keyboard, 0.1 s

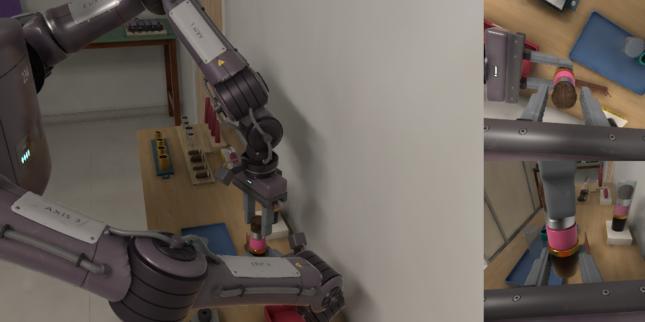R 37 614 727, -46 24 85, 88 0 48, 34. L 36 535 730, 0 100 0, -60 0 80, 43. Base. Camera 718, 0 47 88, 100 0 0

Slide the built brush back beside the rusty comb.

R> x9 L> q6
